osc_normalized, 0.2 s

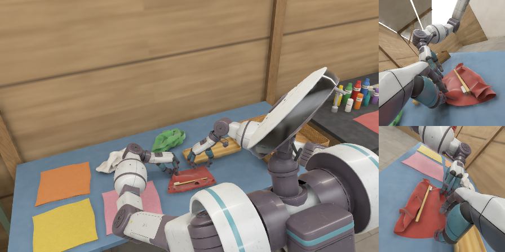R 788 -69 848, 0 0 -100, 35 94 0, 50, tips 21 23 153, 30 93 154, 6 93 155. L 814 76 836, -1 -41 -91, 14 90 -41, 0, tips 20 -49 153, 35 -61 154, 3 -60 154. Base. Camera -342 420 1898, 78 -30 -55, -38 -92 -4

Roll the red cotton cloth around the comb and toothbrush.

[0.032, 0.015, -0.004, 0.010, 0.004, 0.164, 0.16, 0.000, 0.000, 0.000, 0.000, 0.000, 0.000, 0.000, 0.000, 0.000, -0.002, 0.001, 0.001, -0.069, 0.000, 0.012, 1.00, 0.000, 0.000, 0.000, 0.000, 0.000, 0.000, 0.000, 0.000, 0.000, 0.000, 0.000, 0.000]
